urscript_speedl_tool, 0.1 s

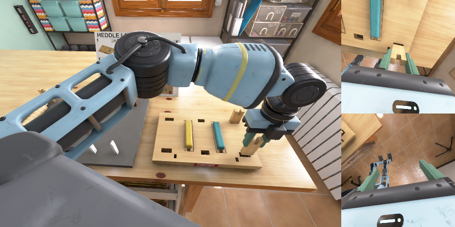R 449 203 -1, 0 100 0, 91 0 -40, 110. L 256 374 249, 0 100 0, 100 0 -6, 35. Base. Head 24 45. Camera 473, 0 71 71, 100 0 0

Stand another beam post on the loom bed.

speedl(in_tool([0.000, 0.000, 0.000, 0.00, 0.00, 0.00]), a=5) # right
rq_move(0) # right
speedl(in_tool([0.009, 0.000, 0.045, 0.00, 0.00, 0.00]), a=5) # left
rq_move(255) # left
set_base([0.000, 0.000, 0.00])
set_head([0.00, 0.00])
